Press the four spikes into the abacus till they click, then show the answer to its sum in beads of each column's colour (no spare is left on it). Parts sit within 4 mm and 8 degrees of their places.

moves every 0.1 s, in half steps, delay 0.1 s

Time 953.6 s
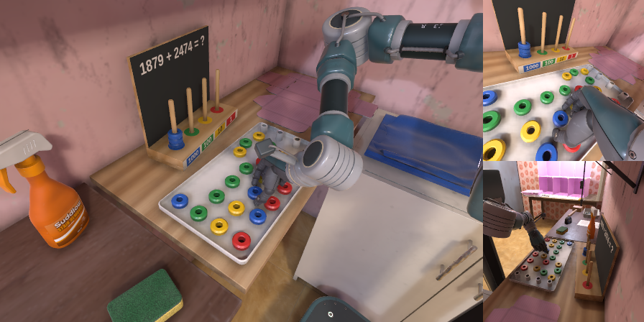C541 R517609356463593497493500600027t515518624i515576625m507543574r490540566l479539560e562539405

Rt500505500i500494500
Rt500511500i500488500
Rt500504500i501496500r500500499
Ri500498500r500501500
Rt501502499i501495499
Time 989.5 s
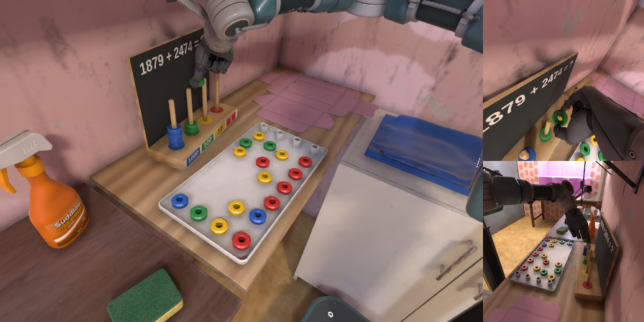C541 R480567406462592505514500599017t515524624i515569626m507544566r490541560l478540554e570516413

R490500495
R490500495
R490500495
R492500494
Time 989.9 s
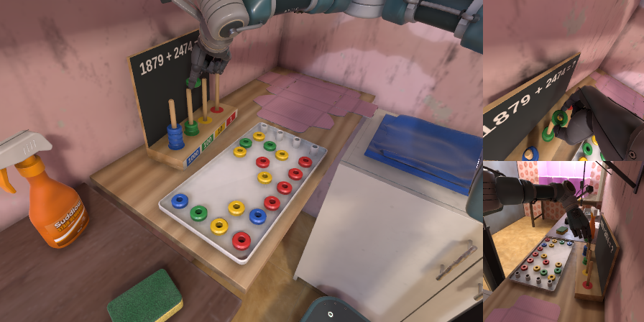C541 R478568406462593505514500599017t515524624i515569626m507544566r490541560l478540554e568516412

R490500495
R490500495
R489500494
R490502493
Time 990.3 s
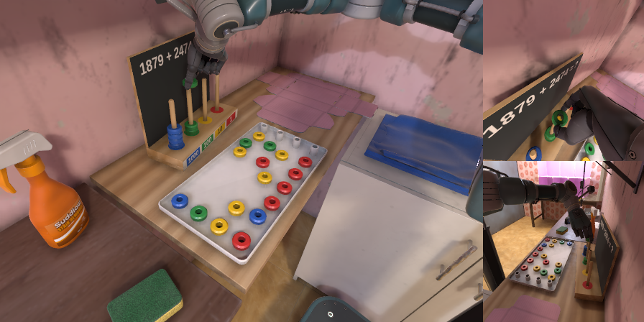C541 R476568406462593505514500599017t515524624i515569626m507544566r490541560l478540554e567516411

R495504494
R499508496
R501508499
R501510499
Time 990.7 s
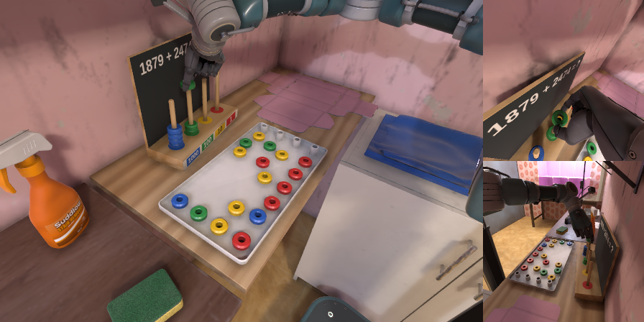C541 R474569405462593505514500599017t515524624i515569626m507544566r490541560l478540554e565517410

R500510497
R500510497
hold
hold
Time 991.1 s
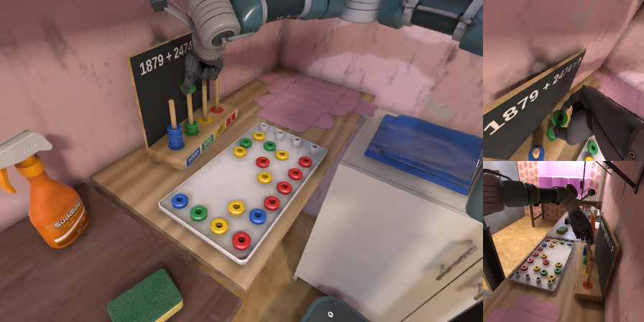C541 R474571405462592505514500599017t515524624i515569626m507544566r490541560l478540554e565518410

hold
R502518496
R502540496
R500564497
R500572497
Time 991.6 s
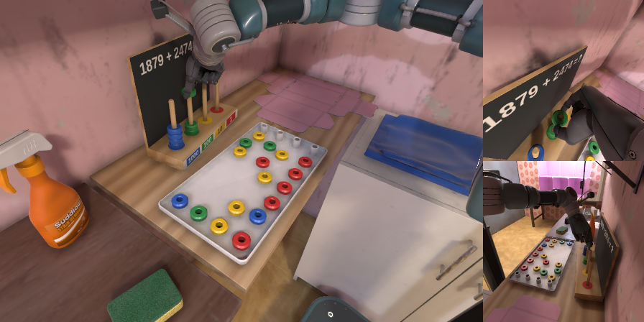C541 R475575405462592505514500599017t515524624i515569626m507544566r490541560l478540554e565520410

R502572496
R503562497
R501548499
R500534497
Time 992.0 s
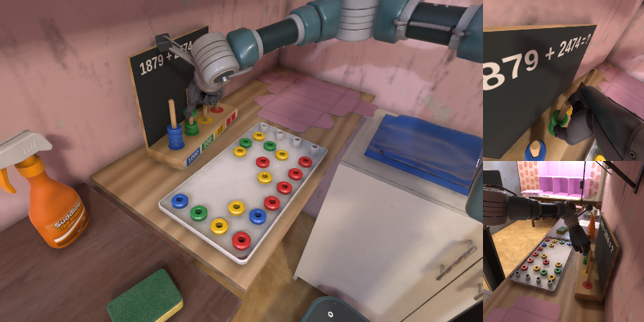C541 R475589405462592505514500599017t515524624i515569626m507544566r490541560l478540554e564527409

R500518497
hold
hold
hold
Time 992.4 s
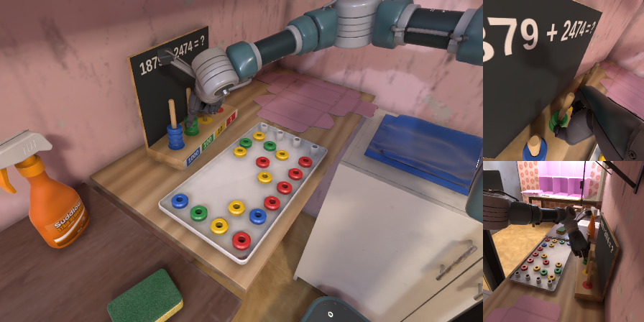C541 R475594405462592505514500599017t515524624i515569626m507544566r490541560l478540554e564530408

Rt500505499i500496499
Rt500502500i500499500
Rt500499500i500501500
Rt500498500i500501500
Rt500498500i500502500
Rt500497500i500502500
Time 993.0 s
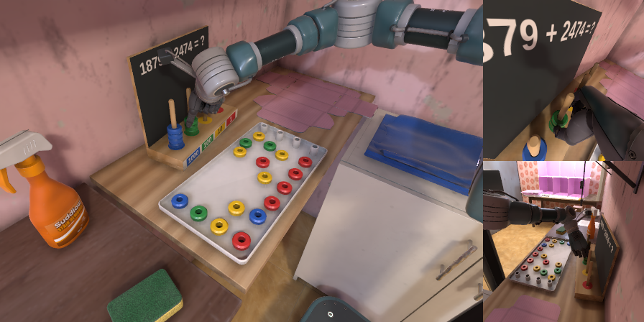C541 R475594405462592505514500599019t515523624i515570626m507544566r490541560l478540554e564530409

Rt500495500i500506500m500500501r500500501l500500501
Rt500496500m500500504r500499503l500500502
Rm500500506r500499505
Ri500501500m500500506l500500502
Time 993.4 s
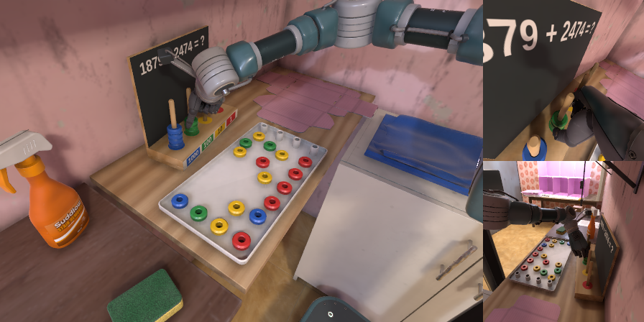C541 R475594405462592505514500599026t515518624i515575626m507544568r490541561l478540555e564530409

R504496496
R519486494r500500502l500500502
R539476492
R559478487l501500502
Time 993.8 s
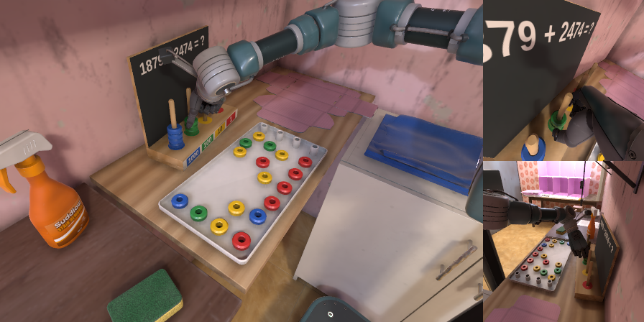C541 R476593405462592505514500599027t515518624i515576626m507544574r490540565l478540557e565529409

R574488483
R589502478e548504535
R602514475500500497500l500499501e554512535
R609522471
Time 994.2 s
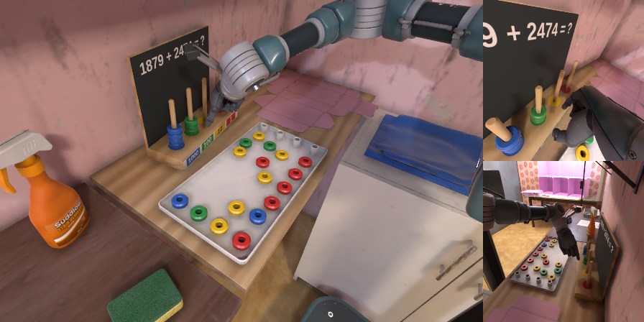C541 R490590402462592505514500599027t515518624i515576626m507544574r490540566l478540559e574527416

R609524471
R610526469l501500500
R609524471500498500500e550504522
R605522472e542488519
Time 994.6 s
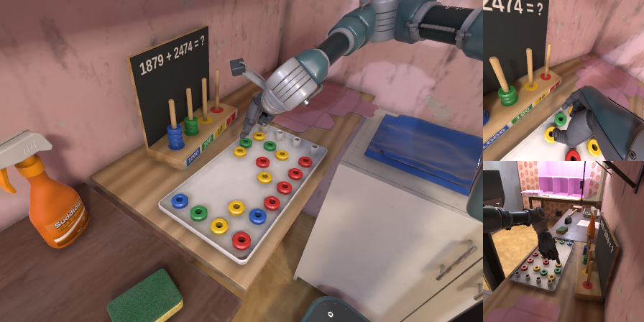C541 R513595397463593505514500599027t515518624i515576626m507544574r490540566l478539559e585530423

R597522473e535492514
R577518478500500497500e528504510
R556512484e525514507
R527506491e514508503
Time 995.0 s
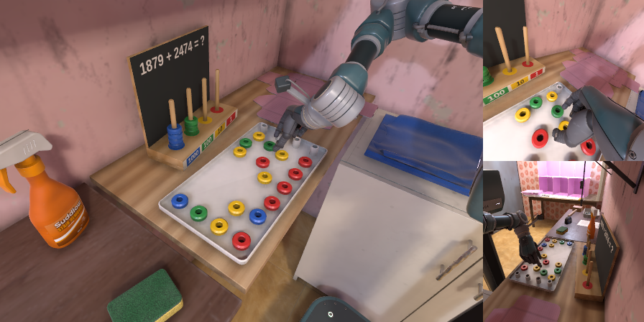C541 R533599392463593505513500599027t515518624i515576626m507544574r490540566l479539559e593529426

hold
R500500497
hold
hold
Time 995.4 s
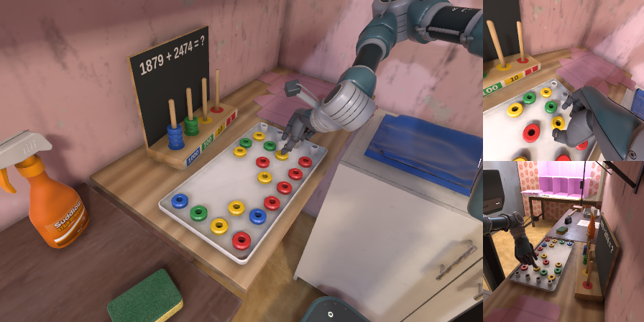C541 R536600391463593505513500599027t515518624i515576626m507544574r490540566l479539559e594530426

R501512499
R501524499
R501530499
R501528499501500501500
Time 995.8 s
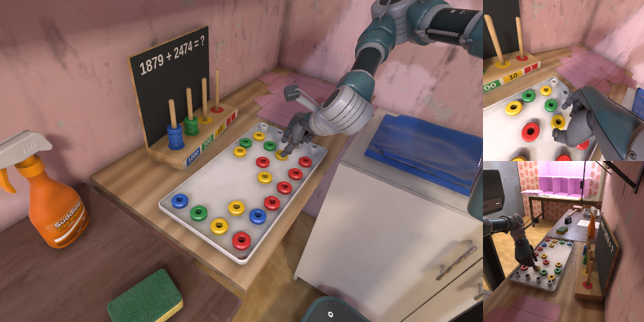C541 R537604392464593505513500599027t515518624i515576626m507544574r490540566l479539559e594532426

R501526499
R501522499
R500514497
hold
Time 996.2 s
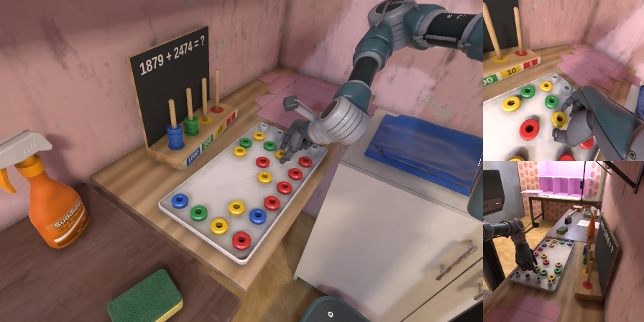C541 R537609392463593505513500599027t515518624i515576626m507544574r490540566l479539559e594535426

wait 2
Rt500506500i500494500
Rt500511500i500488500
Rt500504499i500495499
Rt501500500i500498500
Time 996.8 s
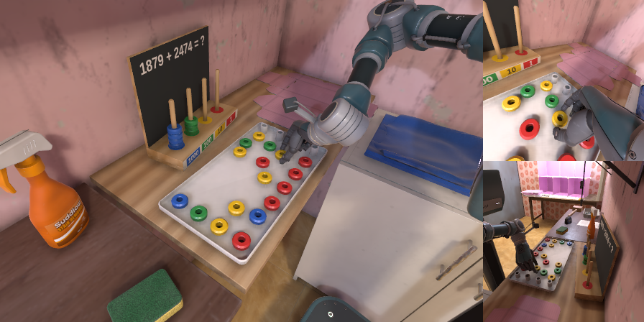C541 R537609392463593505513500599020t515522624i515571626m507544574r490540566l479539559e594535426

Rt501503499i501495499
Rt501508499i501490498m500500498r500500498l500500499
Rt501512498i502487497m500500497r500500497l500500497
Ri501488497m500500497l501500497
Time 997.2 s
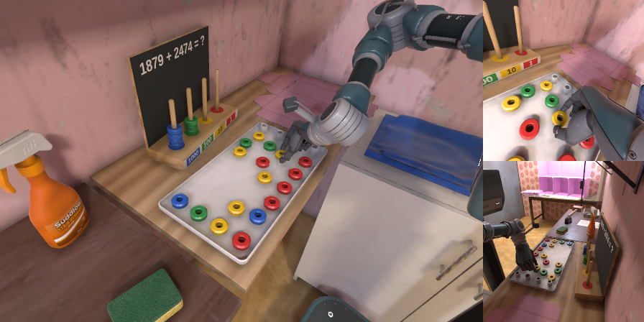C541 R537609392463593505513500599017t515523624i515568625m507544573r490540566l479539559e594535426

R500488497m500500497r500500497
R500470497m500500497r500500497l501501498
R490452504t501512497m500500497l500500498
R475446515m500500497r500500497l500500498
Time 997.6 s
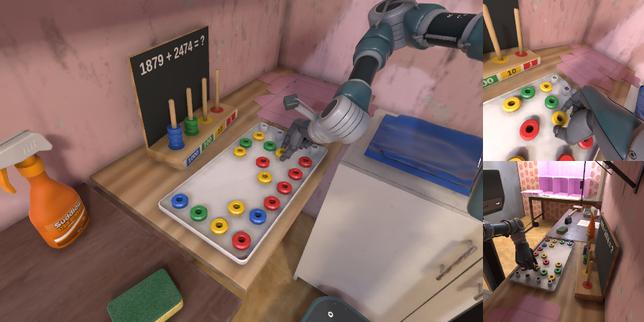C541 R537606392463593505513500599017t515524624i515567625m507544569r490540562l479540556e594534426

R454444526m500500497l500500498
R436442537t500511498m500500497r500501497l500501498
R424438545
R420438549m500501498r500501498l500501498
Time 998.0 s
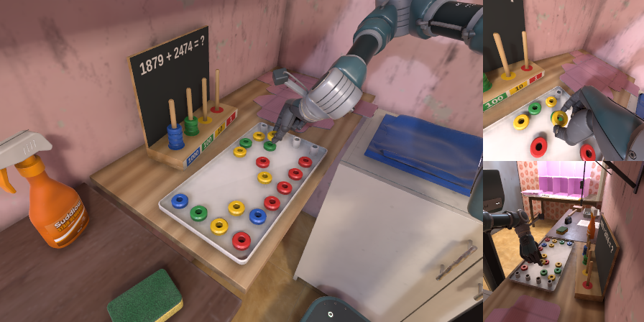C541 R528595397463593505513500599016t515524624i515567625m507544565r490540559l479540553e594526427

R421440550
R421442550500502500500
R420444549m500500499r500501499l500501499
R417444549
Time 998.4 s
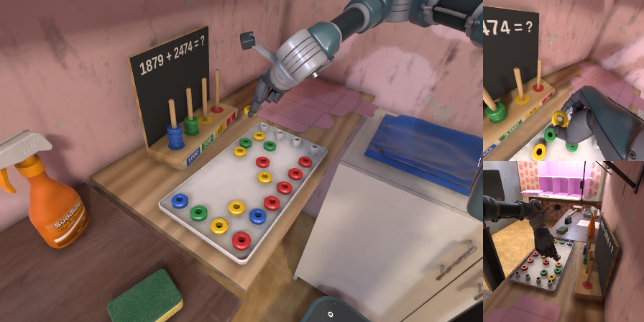C541 R512583408463593505514500599017t515524624i515567625m507545564r490541557l478541551e591519426

R420444549
R424446548r499502499
R436454540
R452466530
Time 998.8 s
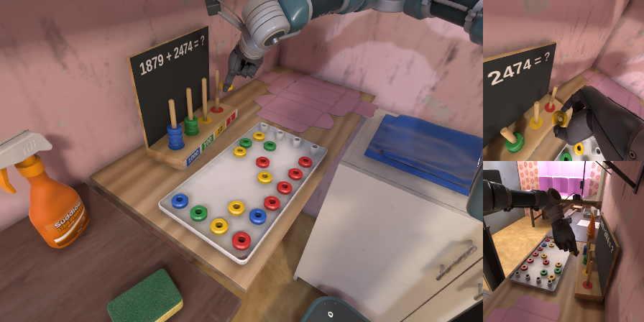C541 R495572418463593505514500599017t515524624i515567625m507545563r490542556l478542551e585514423

R471480516
R488490505
R499496499
hold
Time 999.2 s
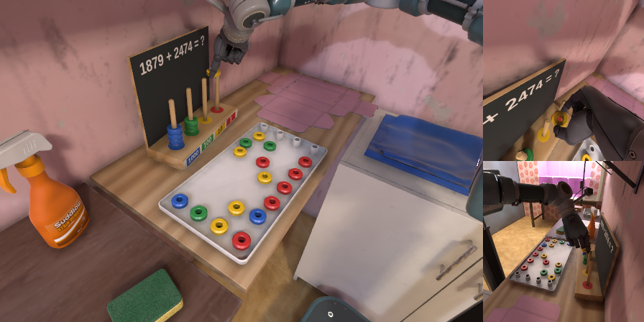C541 R488567423463593505514500599017t515524624i515567625m507545563r490543556l478542551e581512420

hold
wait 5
R496500496
R492500494
R489500494
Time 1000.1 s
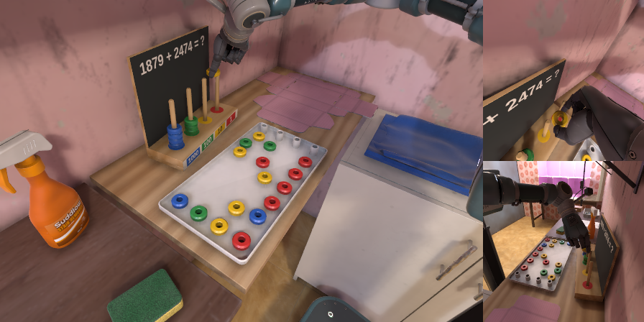C541 R488567423463593506514500599017t515524624i515567625m507545563r490543556l478542551e581512420

R490500495
R492500494
R490500493
R489500494
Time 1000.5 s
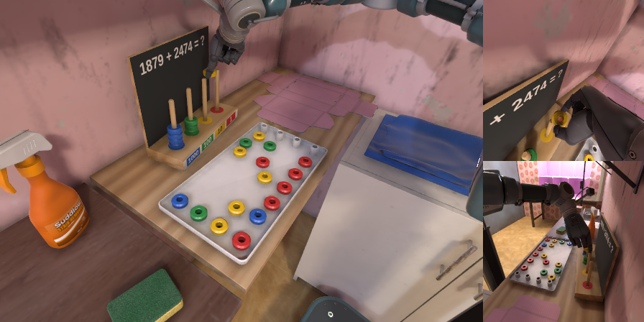C541 R486567422463593506514500599017t515524624i515567625m507545563r490543556l478542551e579512419

R489500494
R490500495
R490500495
R490500495
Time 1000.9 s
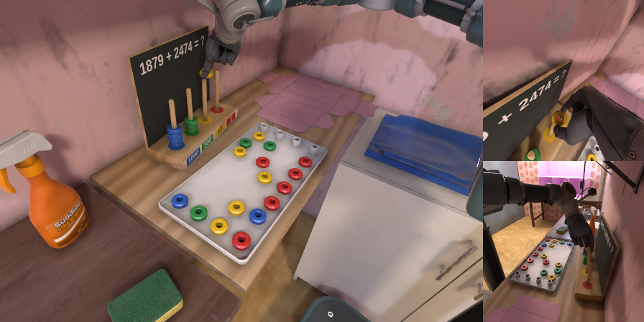C541 R484568422463593506514500599017t515524624i515567625m507545563r490543556l478542551e577513418

R490502493
R495504494
R499508496
R501508499
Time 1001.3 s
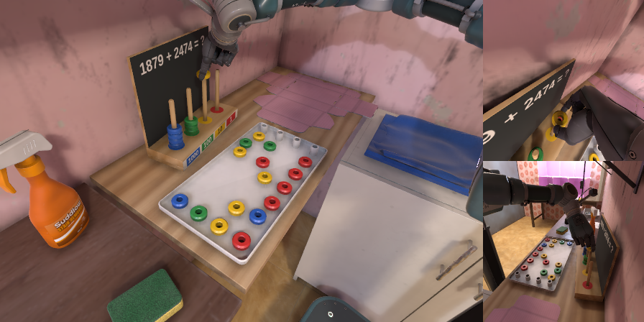C541 R482569421463593506514500599017t515524624i515567625m507545563r490543556l478542551e576513417

R500508497
R500508497
R500510497
hold
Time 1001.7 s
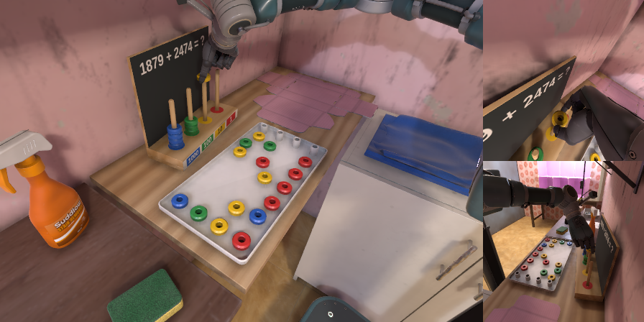C541 R482571421463593506514500599017t515524624i515567625m507545563r490543556l478542551e575514417

hold
hold
R500518497
R500538497
R500558497
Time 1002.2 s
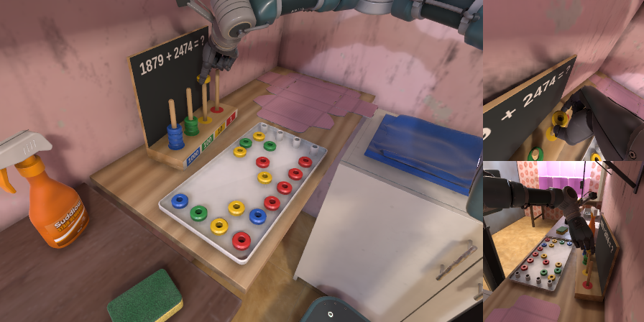C541 R482572421463593506514500599017t515524624i515567625m507545563r490543556l478542551e575515417

R500566497
R502578496
R499582496
R500574497
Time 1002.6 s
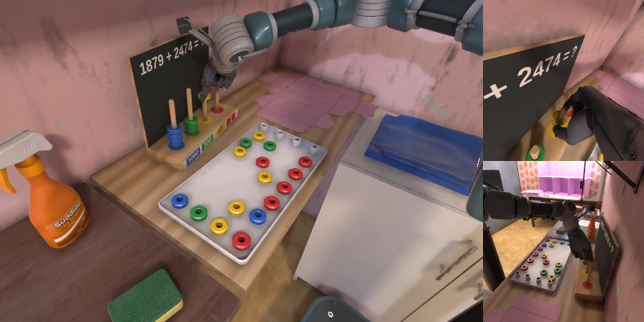C541 R482586421463593505514500599017t515524624i515567625m507545563r490543556l478542551e574522417

R500558497
R502542496
R502530496
R500516497
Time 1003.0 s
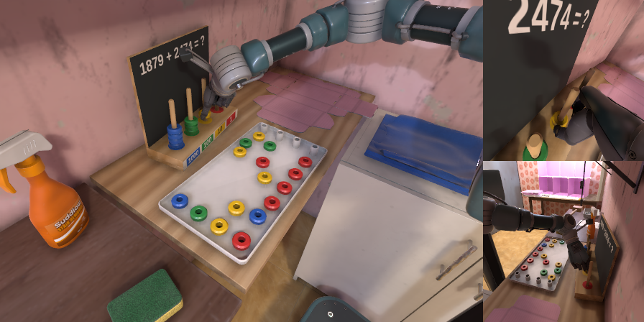C541 R482599421463593505514500599017t515524624i515567625m507545563r490543556l478542551e572529415

hold
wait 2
Rt500506499i501495499
Rt499500500i500499500
Rt500499500i500501500
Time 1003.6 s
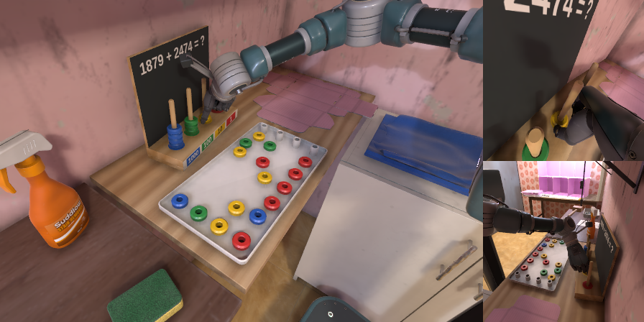C541 R482601421463593505514500599017t515524624i515567625m507545563r490543556l478542551e572530415

Rt500498500i500501500
Rt500498500i500502500
Rt500497500i500503500
Rt500495500i500506500m500499504r500498504l500499503
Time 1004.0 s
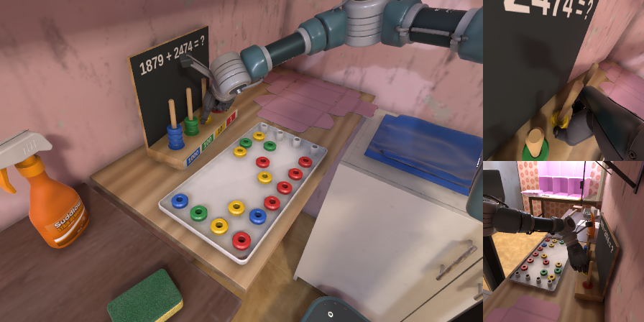C541 R482601421463593505514500599021t514521624i515569625m507545563r490543556l478542551e572530415

Rt500497500i500506500m500498507r500499504
Rt501498500m499499509r500498507l501498506
Rr500500504l501499503
Rm500501504r500500503
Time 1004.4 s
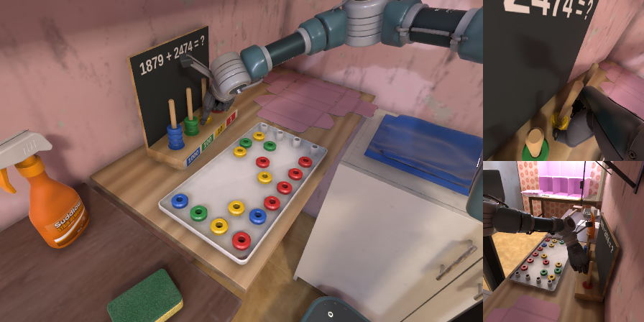C541 R482601421463593505514500599026t514518624i515576625m507543569r490541560l478541554e572530415

Rm500500502r500500502l500500502
R510492496m500500502r500500502
R527480494r500500502
R542474486500498500500l501500501
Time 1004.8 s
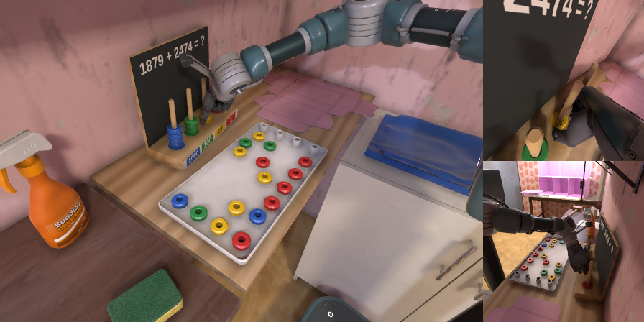C541 R482601421463593505514500599027t515517624i515576625m506543573r490541564l478540557e573530415

R546476474500494500500r500499501l501500501
R550486454500488500500
R554494434500480500500r500499501l500499501
R559504419499474499500
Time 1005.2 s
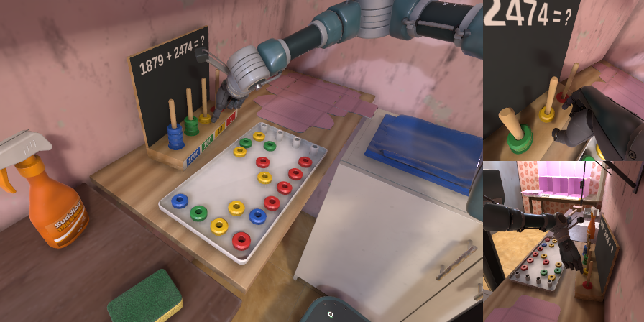C541 R491596416462593504510500599027t515517624i515576625m506543574r490541565l479540559e580527420

R560506412500474500500e526492514
R559508411500474500500
R558508409500474500500
R559510411499474499500
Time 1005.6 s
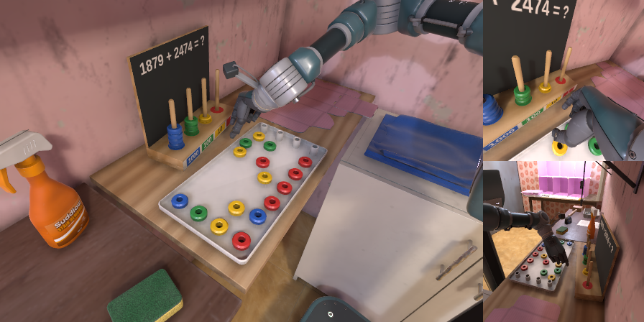C541 R504597399462593497492500600027t515517624i515576625m506543574r490540566l478539559e585525423

R559510411499474499500
R556510410500474500500
R553508413500474500500
R546506426500478500500
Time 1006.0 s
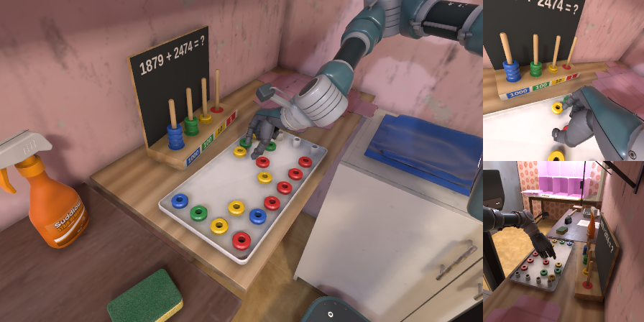C541 R516599381464593490474500597027t515517624i515576625m506543574r490540566l478539559e586527423

R535506446500484500500
R521504467
R509502483499496499500
hold
